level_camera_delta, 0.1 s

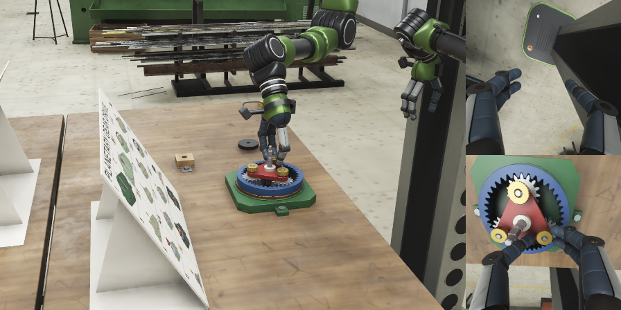R 98 548 1229, 0 100 -1, -35 1 94, 27, tips 0 -23 145, 12 20 146, -12 23 147. L 500 510 1447, 1 100 0, 82 -1 57, 70, tips 0 44 146, 12 -42 147, -12 -44 146. Base. Camera 622, 0 41 91, 100 0 0

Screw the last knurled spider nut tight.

R500500500500481500499t500500500i500499500m500500500 L500500500500500500501t500500500i500499500m500499500 B500500500
